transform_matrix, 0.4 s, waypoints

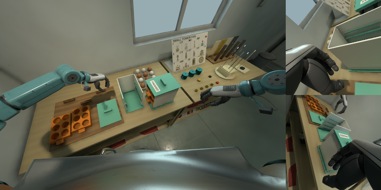R 340 -353 253, 3 2 -100, 51 86 3, 25, tips 15 27 125, 21 67 125, 5 67 125. L 514 220 197, -2 -7 -100, -84 54 -2, 24, tips 15 -27 124, 21 -67 125, 4 -67 125. Base. Head -3 55. Camera 110 -4 675, 57 -3 -82, -5 -100 0
right matrix: -0.862 0.506 0.027 0.340 0.506 0.862 0.023 -0.353 -0.012 0.033 -0.999 0.253; gripper: 0.025; thumb: 0.015 0.027 0.125; index: 0.021 0.067 0.125; middle: 0.005 0.067 0.125
left matrix: -0.545 -0.838 -0.019 0.514 -0.836 0.545 -0.065 0.220 0.065 -0.020 -0.998 0.197; gripper: 0.024; thumb: 0.015 -0.027 0.124; index: 0.021 -0.067 0.125; middle: 0.004 -0.067 0.125
base: 0.000 0.000 0.000
head: -0.054 0.958

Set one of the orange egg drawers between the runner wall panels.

right matrix: -0.862 0.506 0.027 0.340 0.506 0.862 0.022 -0.353 -0.012 0.032 -0.999 0.253; gripper: 0.026; thumb: 0.015 0.026 0.124
left matrix: -0.139 -0.990 -0.007 0.483 -0.985 0.139 -0.099 0.361 0.099 -0.007 -0.995 0.146; gripper: 0.025
